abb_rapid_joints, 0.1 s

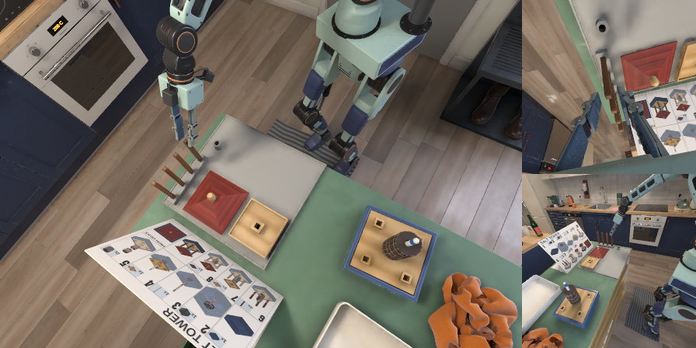R joints 32 37 35 93 -17 32 -14, 670 -31 178, 42 14 -90, -33 94 0, 33. Torso joints 405. Base. Camera 679 473 879, -13 -35 -93, -78 62 -13
MoveAbsJ [32.4,37.1,35.0,92.9,-17.0,31.8,-14.2], vmax, fine, tool0;
g_MoveTo 33.1;
Set_torso [404.9];
Set_base [0.0,0.0,0.0];

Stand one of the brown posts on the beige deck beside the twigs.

MoveAbsJ [31.0,38.8,33.7,92.5,-17.9,30.3,-13.5], vmax, fine, tool0;
